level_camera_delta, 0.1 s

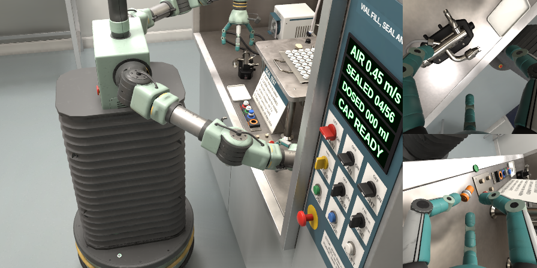R 278 1048 1211, -43 53 73, 61 -42 67, 34, tips 0 -25 146, 22 12 147, -21 13 147. L 169 947 1833, -2 97 -24, -7 -24 -97, 121, tips 0 68 147, 59 -34 147, -59 -34 147. Base. Camera 1093, 1 62 78, 100 -1 0

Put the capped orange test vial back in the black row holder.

R490512516500500500501t500500500i500501500m500500500 L500500500t500500499i500501500m500500500 B500500500
